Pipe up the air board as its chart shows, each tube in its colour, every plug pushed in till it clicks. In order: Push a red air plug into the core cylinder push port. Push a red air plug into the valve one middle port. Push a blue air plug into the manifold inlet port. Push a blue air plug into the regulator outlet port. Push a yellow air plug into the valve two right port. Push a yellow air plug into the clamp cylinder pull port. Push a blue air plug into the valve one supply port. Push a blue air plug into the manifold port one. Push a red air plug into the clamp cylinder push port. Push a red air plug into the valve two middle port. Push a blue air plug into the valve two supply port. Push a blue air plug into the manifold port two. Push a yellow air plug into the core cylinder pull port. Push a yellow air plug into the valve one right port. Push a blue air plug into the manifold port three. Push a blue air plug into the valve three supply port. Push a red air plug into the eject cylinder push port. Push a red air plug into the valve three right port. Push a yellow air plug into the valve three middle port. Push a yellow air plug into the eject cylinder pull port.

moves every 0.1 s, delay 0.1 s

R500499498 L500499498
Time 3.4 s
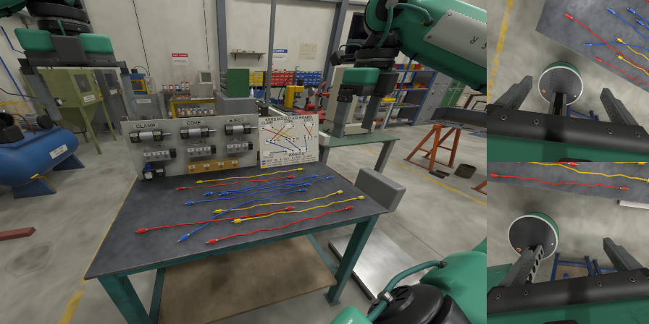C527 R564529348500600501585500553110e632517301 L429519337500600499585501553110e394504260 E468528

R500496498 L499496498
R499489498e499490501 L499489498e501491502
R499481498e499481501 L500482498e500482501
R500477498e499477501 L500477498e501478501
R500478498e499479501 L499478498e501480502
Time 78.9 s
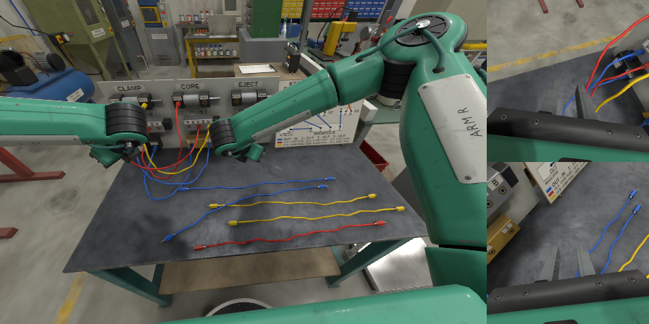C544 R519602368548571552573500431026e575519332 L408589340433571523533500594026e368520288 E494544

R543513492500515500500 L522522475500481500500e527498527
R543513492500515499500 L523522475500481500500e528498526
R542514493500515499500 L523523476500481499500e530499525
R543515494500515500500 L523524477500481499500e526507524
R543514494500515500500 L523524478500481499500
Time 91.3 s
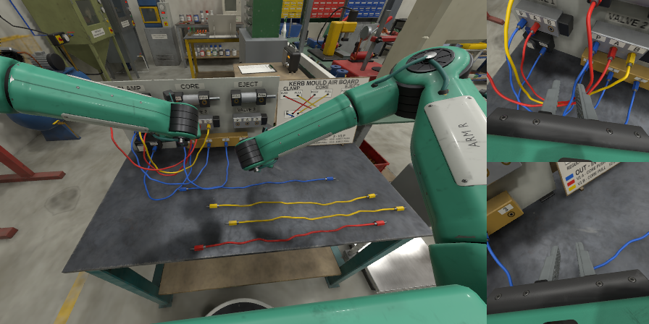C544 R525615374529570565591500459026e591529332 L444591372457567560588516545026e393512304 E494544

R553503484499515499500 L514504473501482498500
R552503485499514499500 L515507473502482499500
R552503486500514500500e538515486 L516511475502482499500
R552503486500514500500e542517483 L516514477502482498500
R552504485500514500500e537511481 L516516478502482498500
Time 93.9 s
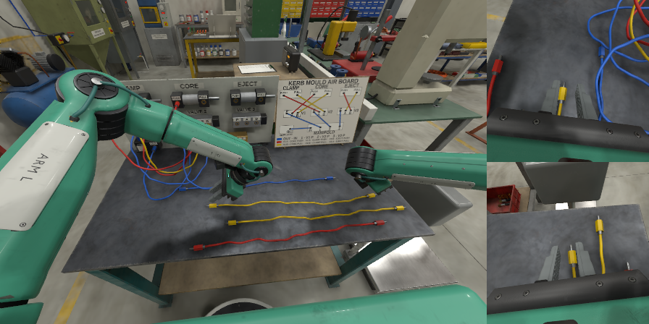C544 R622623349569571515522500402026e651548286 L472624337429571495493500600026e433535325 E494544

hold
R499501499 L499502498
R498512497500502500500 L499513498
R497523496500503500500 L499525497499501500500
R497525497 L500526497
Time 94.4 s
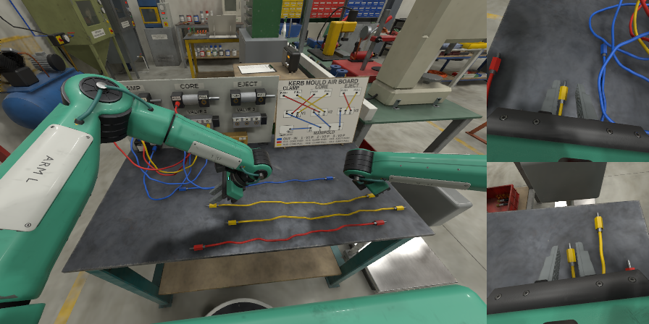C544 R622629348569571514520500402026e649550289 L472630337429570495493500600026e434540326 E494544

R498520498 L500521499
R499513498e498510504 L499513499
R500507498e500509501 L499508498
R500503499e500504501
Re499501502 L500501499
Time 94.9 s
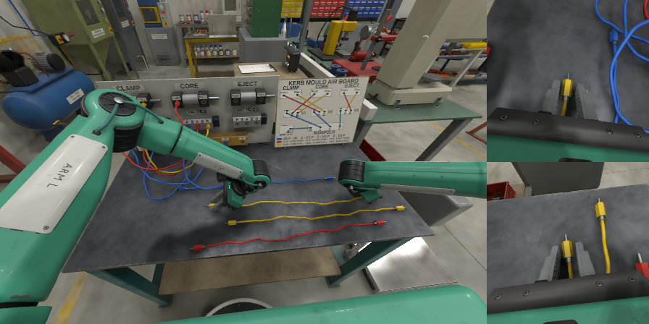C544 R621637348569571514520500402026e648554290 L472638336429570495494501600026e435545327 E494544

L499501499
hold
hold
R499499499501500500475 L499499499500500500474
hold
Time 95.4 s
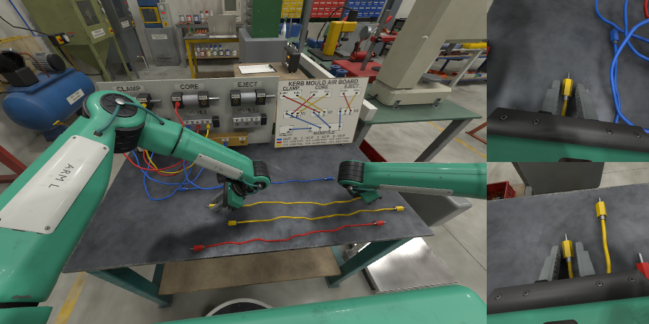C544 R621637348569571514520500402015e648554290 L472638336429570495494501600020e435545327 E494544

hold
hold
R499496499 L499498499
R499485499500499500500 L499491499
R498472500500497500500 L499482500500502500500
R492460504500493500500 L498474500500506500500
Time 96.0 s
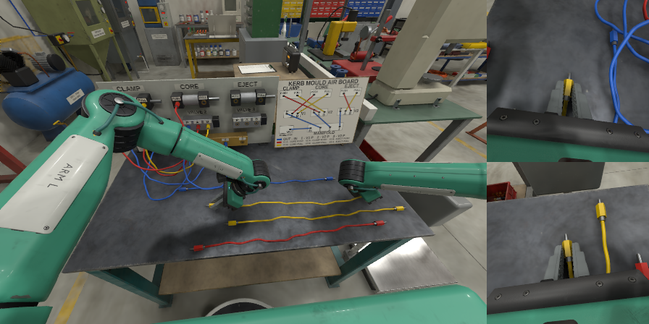C544 R621633348569571515521500402015e650553287 L472635336429570495494501600015e434542326 E494544

R485454507500490499500 L496469501499511501500
R476456511500488499500 L492468503499513502500
R469461514500488499500e491484514 L489469505499513502500
R462466516500488500500e485482522 L486471506498513501500
R458471516500488500500 L484471507498513501500
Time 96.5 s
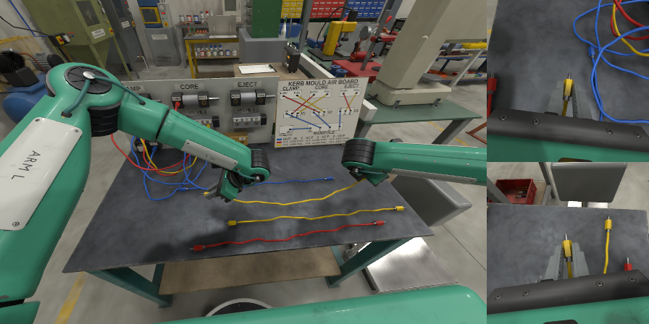C544 R609610354565570529540500408015e647545291 L468619339428569509516503599015e429528323 E494544

R455476516500488500500 L483472508498513502500
R453480516500488500500 L482474509499513502500
R452483516500488500500 L481475511499513501500
R451485516500488500500 L480477512499513501500
R450486516500487500500e470486528 L479479513499513502500e478481487
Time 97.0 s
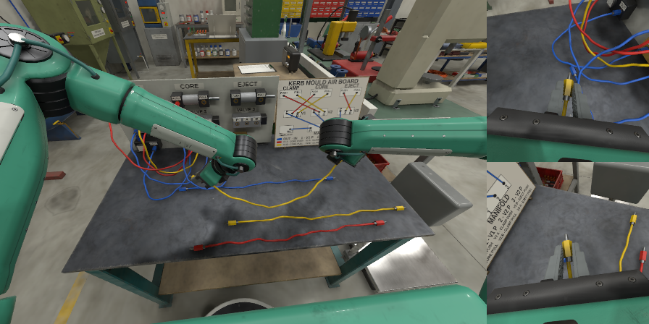C544 R584599363557570542560500420015e634538307 L459604344431568525540507591015e417516317 E494544

R450487515500487500500e469486527 L478480514499514502500e477482486
R450487515501488500500e468489525 L478481515498514501500e474485485
R449488515501488501500e469491523 L477483515498513501500
R449489515500488500500 L476485517499513501500
R449489515500487500500 L477487519499513501500
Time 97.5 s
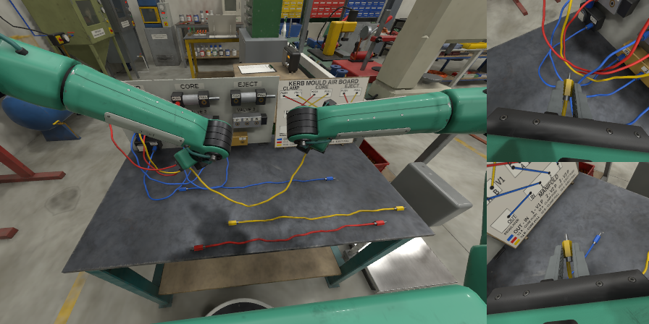C544 R557592373545570555577500436015e617531320 L447595353438568540562511578015e403508308 E494544

R449489515500487500500 L477490520499513502500
R450488515500488501500 L478491520499513502500
R450489515500488501500 L479493521499514501500
R449489515501487500500 L479495523499514501500
R449489514501487500500 L479497524499513501500e471516490
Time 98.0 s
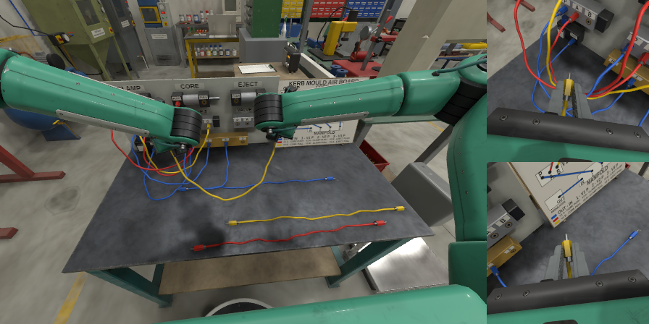C544 R529587381531571563590499456015e598528329 L435591365448567553579515559015e389508300 E494544

R450489514500488500500 L480500524499513501500e471521492
R450490515500488500500 L481503524499513501500e474521492
R449490515501487501500 L482505524499513501500e474525493
R450489514501487501500 L482507523499514502500e477523493
R450489514500488500500 L482508523499514502500
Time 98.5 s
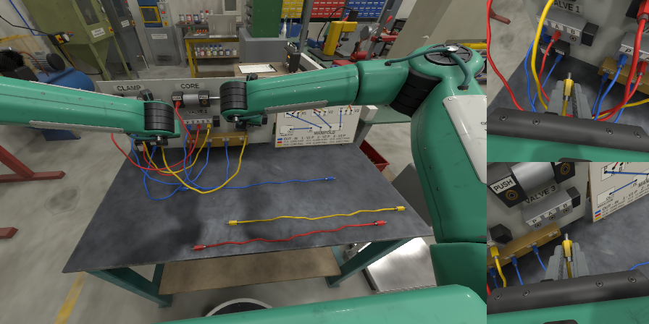C544 R500581390516570569598499479015e580527334 L424593379461568562591518537015e374519295 E494544

R450490514500488500500 L483510522499513501500
R451490514500487501500 L484511521499513501500e485520494
R453490513501488501500 L484513519499513501500e484525495
R456490512501489501500 L485512518499511501500e488519496
R464491509501491500500 L488510514500507501500
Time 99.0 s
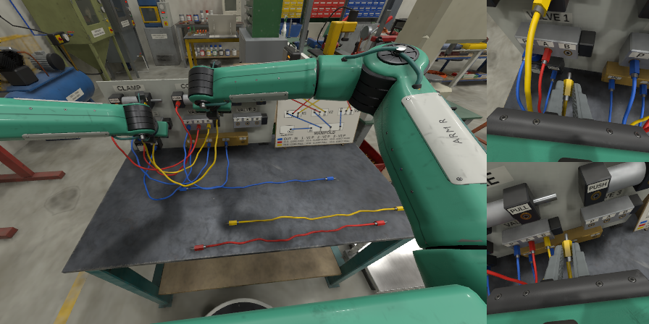C544 R473576398500571571600499501015e561528336 L415600391476569568597521513015e366529291 E494544

R475494507500493500500 L492507510
R488496504500496501500 L497502505500500500500
hold
L502499498
hold
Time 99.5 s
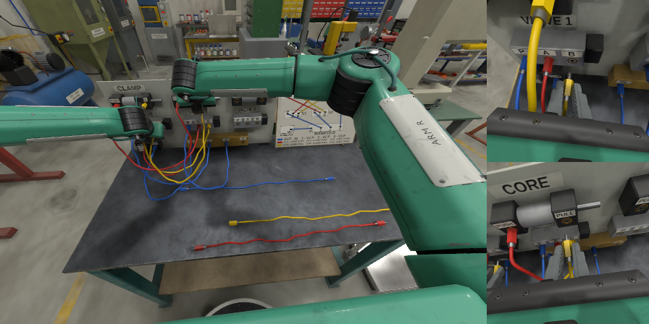C544 R463574401493570571600500510015e556528336 L411603395479569569597521509015e366531291 E494544

hold
hold
R502499499 L502499499
R503499499
hold
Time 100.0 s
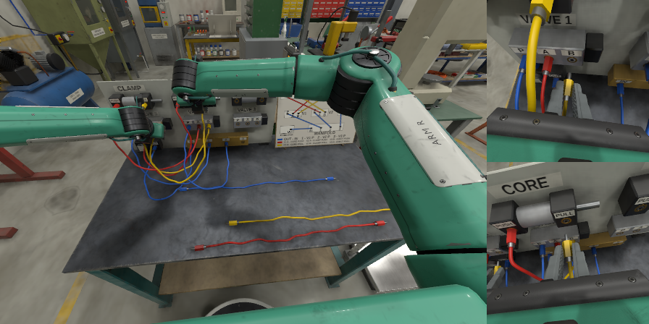C544 R464575401493570571600500510015e557529336 L412603395478569569597521509015e366531291 E494544

hold
hold
R502498507 L501498508
R502498514 L500497515
R502499514 L500498514
R500499509 L500498510
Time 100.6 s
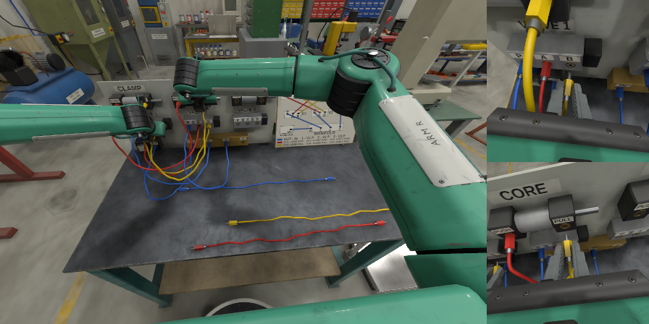C544 R464574405494571570600500509015e555530336 L411603399478570568597521509015e368531294 E494544

R500498506 L500498507
R500498506 L500498507
R500498508 L500499508
R500499511 L500498511
R500499512 L500498513
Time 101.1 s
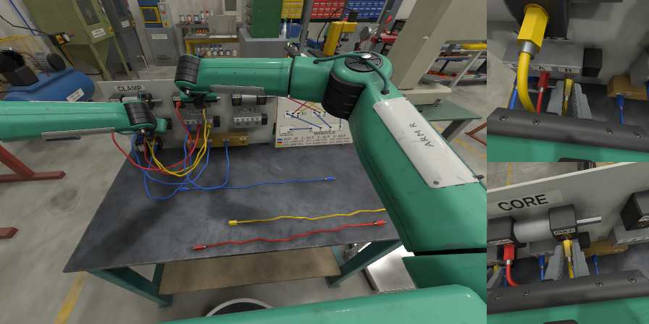C544 R463574410494571570600499510015e553531337 L411603404478570569597521509015e370532297 E494544

R500499512 L500498513
hold
L500498507
R501499502 L500498502
R502499498 L501498498
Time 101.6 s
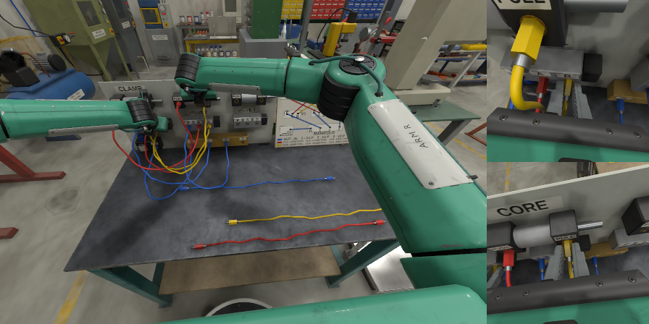C543 R463574412494572570600499509015e552531338 L411603406478570568597521509015e371532298 E494544

R502499497 L501498497
hold
hold
R502499498500500500511 L501498499500501500511
hold
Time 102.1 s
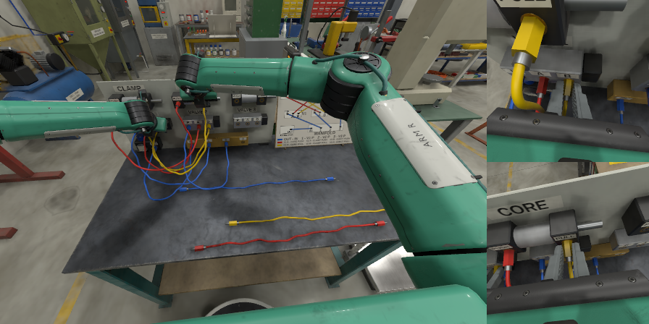C544 R463574410493570571600500510015e554531336 L411603404478569569597521509015e370532296 E494544

L501498498499500500500
hold
R501498497 L502499498
R502492485500501500500 L502495491
R506485471500503500500 L502490483500499500500
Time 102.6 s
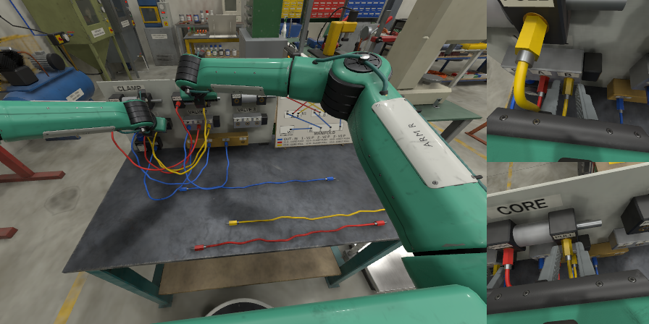C544 R464574409494571571600500510026e555529336 L411602403479569569597521509026e369531295 E494544

R514483460500508500500 L502487474500494500500
R523486456500514500500 L504486470501489499500e499490495
R534494460500517500500 L508486471501486499500
R543502466500517500500 L512488472501484499500
R549509472499517500500 L516491473502483498500
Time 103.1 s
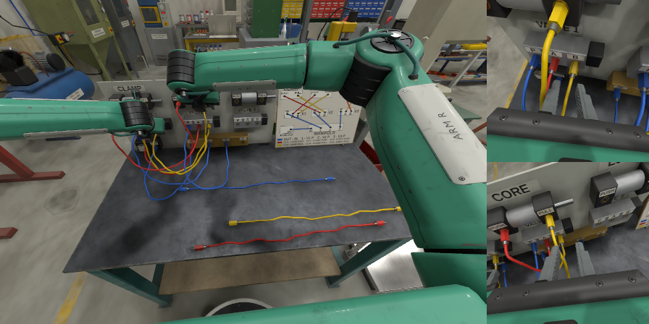C544 R475568389508570571599500489026e564521334 L413596390468568566595519526026e369526292 E494544

R551513477499517500500 L519492474502483498500
R552516482499517499500 L521492474501483499500
R552519486499517499500 L522493474501483499500
R552522489500517500500 L521494474502482499500
R552523491500517500500 L522495475502482498500
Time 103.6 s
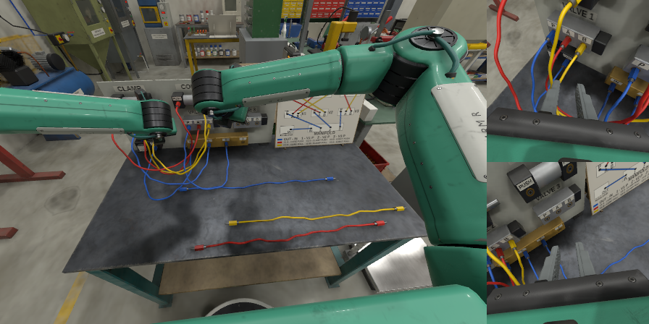C544 R502577378529570565591500459026e579523333 L423592376450567555582515555026e378523299 E494544

R552523492499517500500 L522496475502483498500
R551524493499516499500e523503495 L522497474501483499500e526496517
R550524494500516499500e520496493 L523500475501483499500e527498517
R549523494500517500500e522503494 L523502475502483498500e530494516
R548523494500517500500 L523505476502483498500e535486513
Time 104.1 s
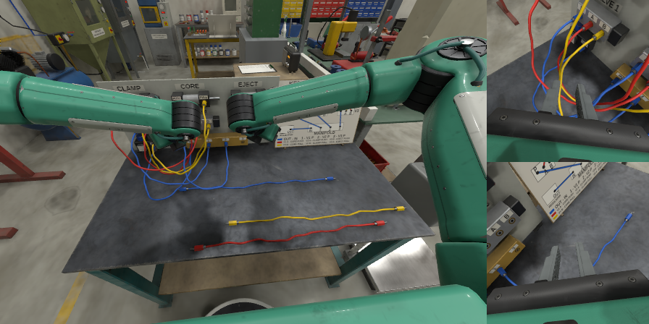C544 R530590375548570553574500433026e592525330 L435591362437567539560510579026e391520308 E494544

R549524494500516500500 L524506478502483499500e539483512
R549525495500516500500 L525508479501483499500e538489512
R548525495500516500500 L525510479501484498500e537492511
R546525495500516500500 L524513481502484498500e534499512
R546525495500516500500 L524514482502483498500e534502511
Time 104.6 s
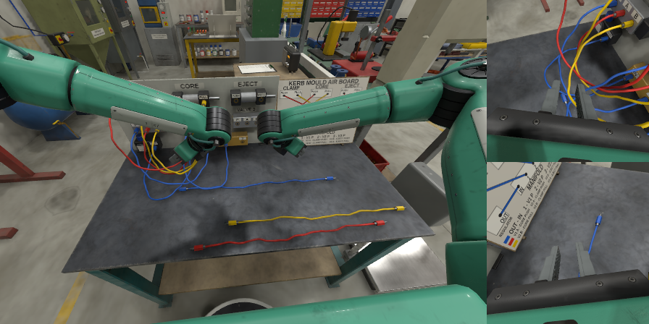C544 R556604373561571535550500413026e607533327 L448595351429568520532506595026e411514314 E494544

R546525495500516500500 L525515483501483498500e534502509
R546524495500516500500 L525515484502483498500e530507510
R543523495500516500500 L524515484502484498500
R540522495500514499500 L521514486502485498500
R532518496500511499500 L517512489501488498500
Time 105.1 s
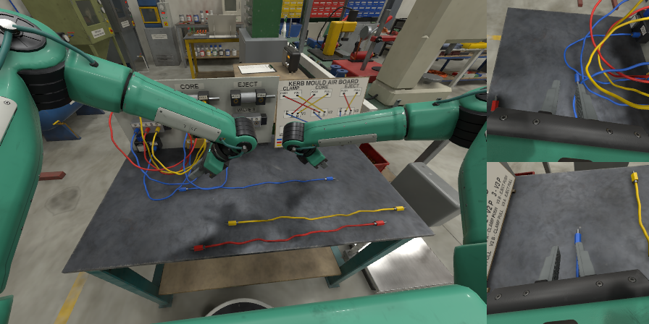C544 R582619371569571515521500402026e619542321 L462604342428569500501501600026e426518319 E494544

R524512497500509500500 L513509491501491499500
R512505498500505500500 L506505494
R503500498 L501501498500499499500
hold
hold
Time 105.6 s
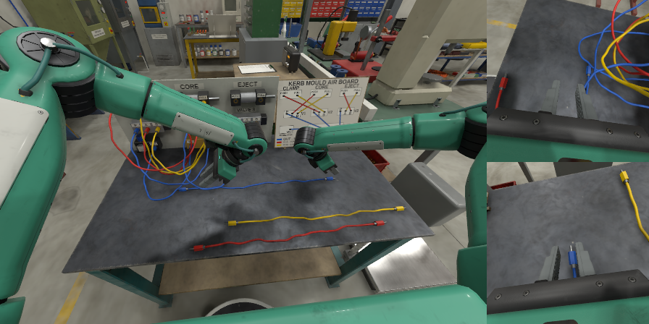C544 R590624370570571507510500401026e622544319 L467607340429570493490500599026e428521320 E494544

hold
hold
R498499499
L498499498
R498498499
hold
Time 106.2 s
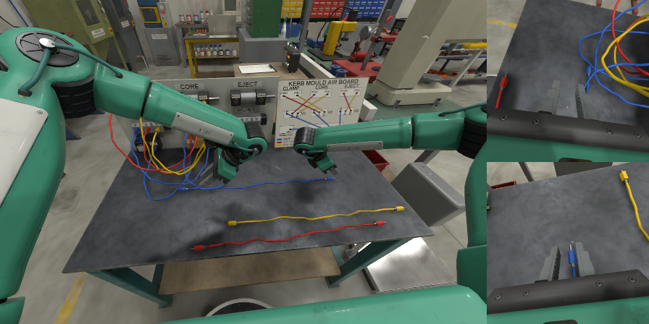C544 R590624370571571507511500401026e621544320 L467607340430571493490500599026e428521320 E494544

hold
hold
R498513498500501500500
R497526496
R498526497
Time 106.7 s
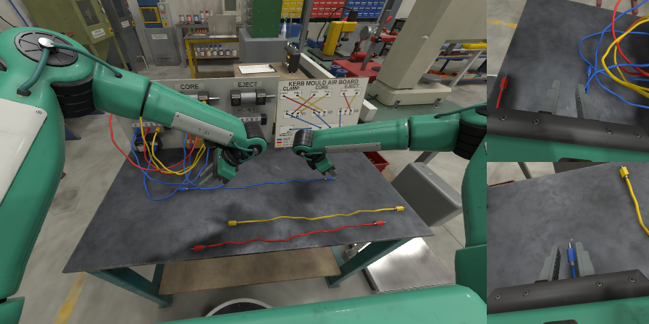C544 R590629369571571506510499400026e620548321 L467607340430571493490500599026e428521320 E494544

R499519499
R499513499 L499499499
R499508498
R499503499
hold
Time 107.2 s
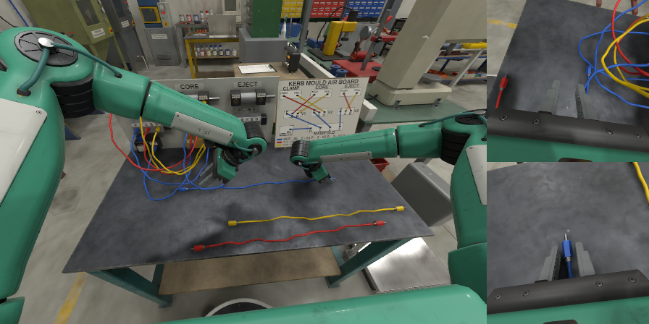C544 R589637369571570507510500400026e619551322 L467607340430571493490500599026e428521320 E494544

R499499499500500501475
hold
hold
hold
R501497499
R506487500
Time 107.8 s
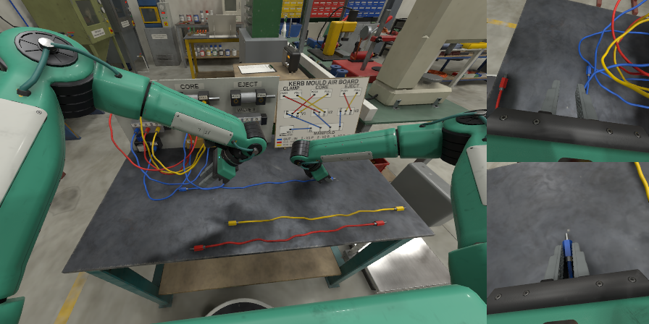C544 R589637369570571507510500400015e619551322 L467607340430571493490500599026e428521320 E494544

R513477502 L500500500
R526473503 L507504504
R539476503 L516509511
R548485504e524490477 L524514517
R551494505 L529517521
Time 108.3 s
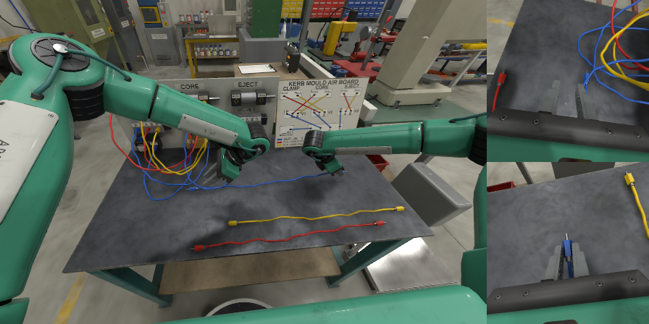C544 R604626371570571507510500400015e631545312 L472610344430571492490500599026e435526323 E494544

R551497505 L530519523
R550497504501500499500 L530518523
R548497504e520510478 L529518521
R545498503e518512479 L527516519
R537498502 L522513516
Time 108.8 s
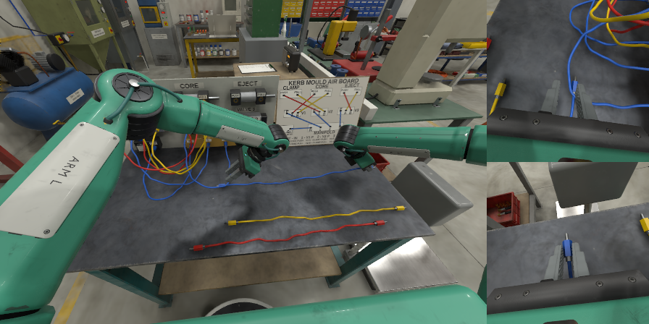C544 R632625374570571507510500400015e642548299 L488620356429570492489501599026e454539324 E494544

R527498502 L516509512
R513497501500500499500 L508505506
R503498499
hold
hold
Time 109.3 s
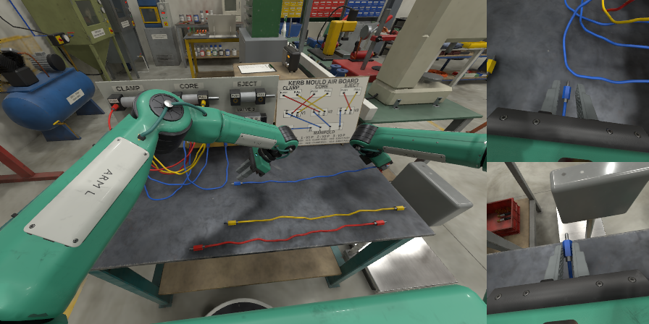C544 R642624375571570507510500400015e644548296 L494624361429570493490500599026e459543324 E494544

hold
L498513501
L496526503
L496526503
L498520501
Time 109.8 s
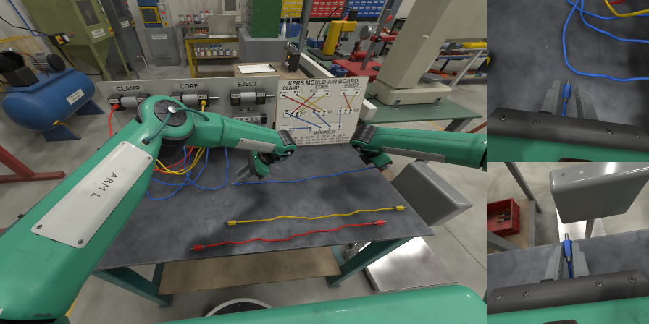C544 R642624375571570507510500400015e644548296 L493631362429570493490500599026e460550324 E494544

L499513499
L499508498
L499504499
L499501499
hold
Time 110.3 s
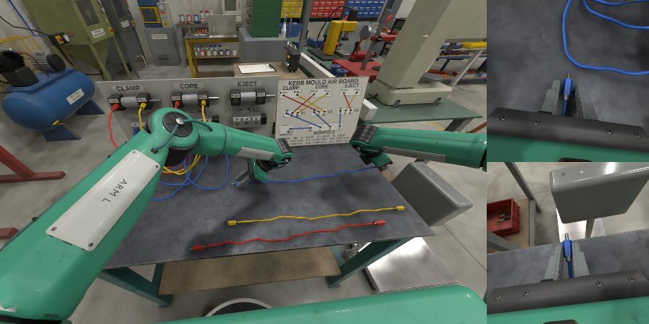C544 R642624375571570507510500400015e644548296 L493637362429571493490500599026e461553324 E494544

L499498498500501500474
hold
L499499499
hold
R498496500500499500500
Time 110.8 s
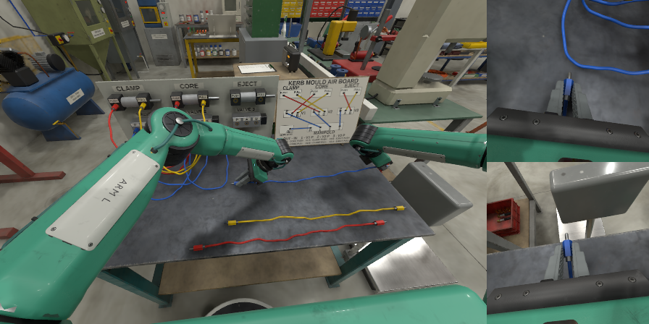C544 R642624375571570507510500400015e644548296 L493637362429570493491500600015e461553324 E494544

R495486503500496500500 L499494499
R491473507500493500500 L499489499
R486460511500490500500 L499485499501503499500
R482453513500488500500 L499482500501508500500e500483499
R476452514500487500500 L498481501500512500500e499481499
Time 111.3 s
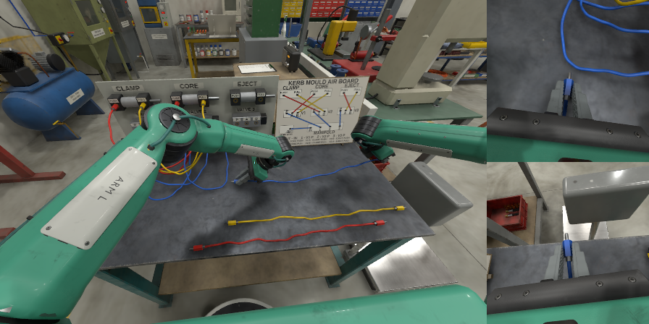C544 R637612379569571515522499402015e645543294 L493633362430571496495500600015e460547324 E494544

R471455515500486500500 L499481501500514500500e498479498
R465460515500486500500 L498481501500514500500e494480498
R460463513501487500500 L497481501500514500500
R456468512501487499500 L495482500500514500500
R454471512500486500500 L494481499500514500500
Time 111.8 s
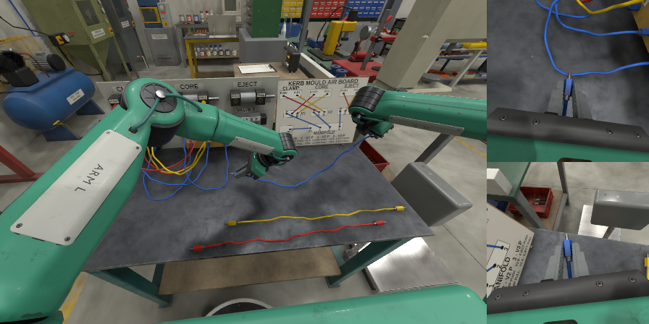C544 R619590387563571533546500411015e641536298 L492623363431571515521500598015e455535323 E494544

R451475512500486500500e482484517 L494482499500515500500
R449479511500487500500e480484518 L493483499500515500500
R447485511500487500500e479487519 L492483498500514500500
R446491510500486500500 L491483497500514500500
R446496510500486500500 L491485497500514500500
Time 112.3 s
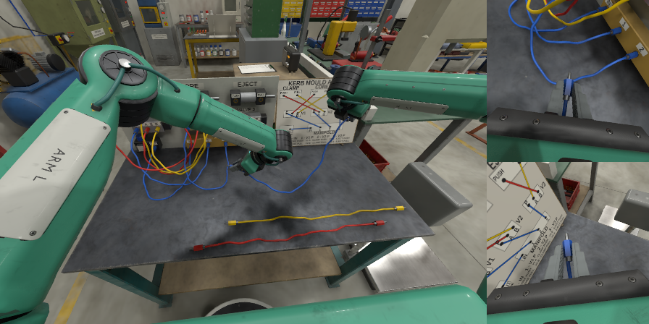C544 R591579394553570548568499426015e630528307 L489614363438571534547500588015e447523321 E494544

R445500509500486501500 L490486497500514500500
R445504508500486501500 L489486496500514500500
R445508508501486500500 L489487495499514500500
R446511507501486500500 L488488495499514500500
R446514507500486500500e472502520 L487489496500515500500
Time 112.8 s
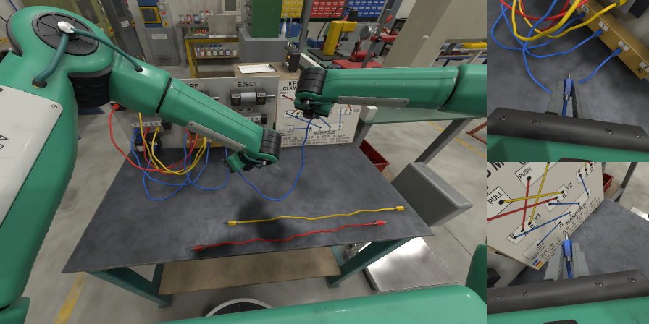C544 R561581399538570560585500447015e617528319 L484607361449571549570501572015e435513317 E494544

R447517506500486500500e470503520 L486490496501515500500
R448519506500486500500 L486491494500514500500
R451523505500487501500 L486493494500514500500
R452526504500487501500 L485494494500514500500
R453530502500486500500 L485496494500514500500
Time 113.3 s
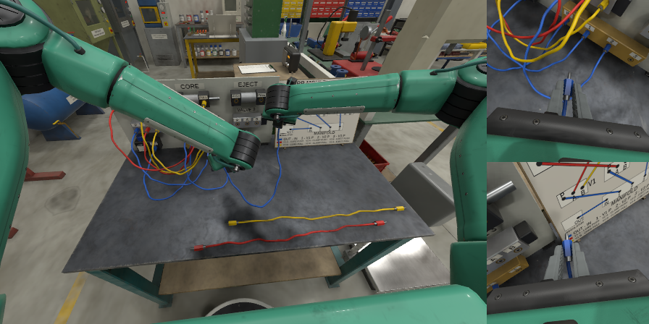C544 R533593403522571567595500470015e601532329 L477602359465571561587500549015e421506312 E494544

R455532502501486500500 L485497494500514500500e473493489
R459536501501486501500 L485498493500514500500
R462538500500486501500 L485500493500514500500
R465538499500486500500 L486501494500514500500
R470537499500487500500 L487502494500513500500e466509492
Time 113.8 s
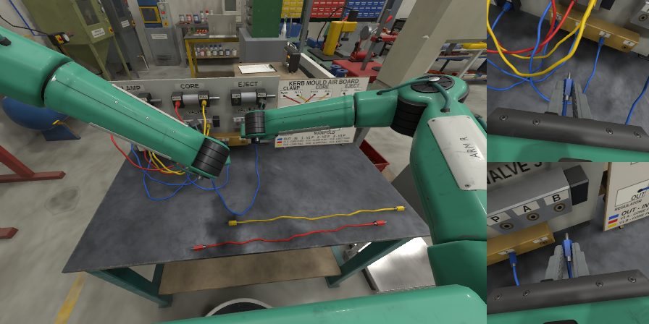C544 R510612405503570571600500496015e589543336 L469602356483571568597501524015e405504306 E494544

R477531498500490501500 L490502495500511500500e468514494
R484523498500493501500 L493502496500508500500e475513496
R492512498500496500500 L496500497e486508498
R498503499 L500499498500501500500
L501499499
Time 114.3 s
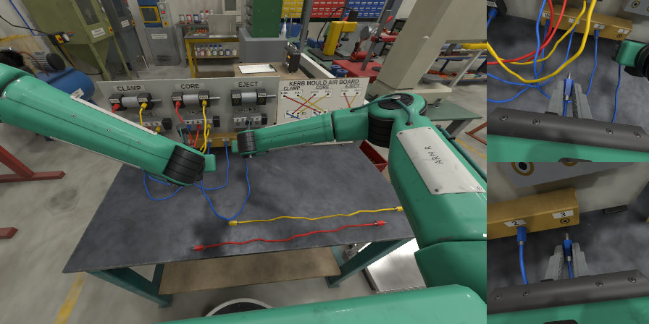C544 R500626404493570571599500510015e585550337 L465603354493571570600500509015e395509303 E494544

hold
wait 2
R501499499
hold
R501499499
hold
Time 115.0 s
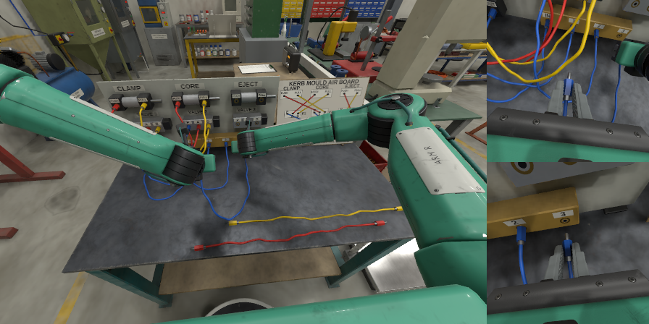C544 R501626404493570571599500510015e585550337 L465603354493571570600501509015e395509304 E494544

hold
R500498507
R499498515
R498498514
R499499509
R500498506
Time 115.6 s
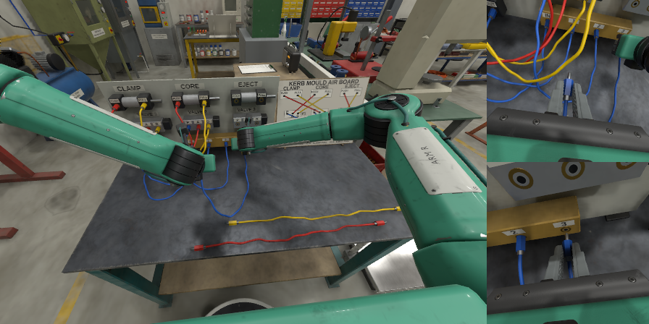C544 R500625410493571571600500510015e583550338 L465603354493571570600501509015e395509303 E494544

R500498506
R499498509
R499499511
R499499511
R500499512
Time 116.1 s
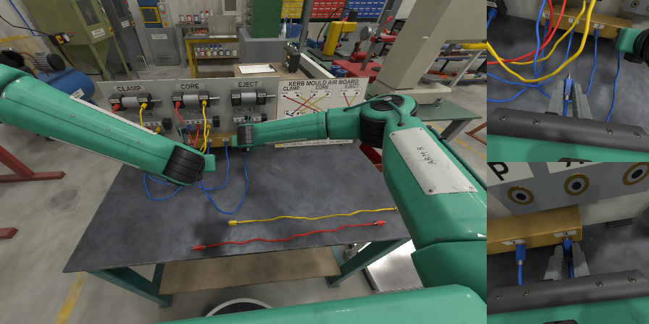C544 R500625414493571570599500510015e581551339 L465603355493571570600501509015e394509304 E494544

R500499510
hold
R500499503
R501499499
R501499498
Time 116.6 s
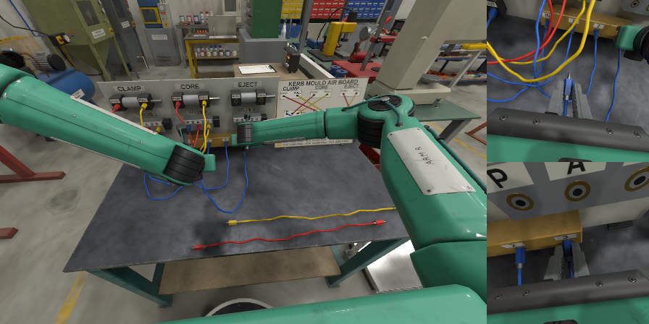C544 R500625414493571570599500510015e581551338 L465603355493571570600501509015e395509304 E494544

hold
R500499498
hold
hold
hold
R500499498500500500511
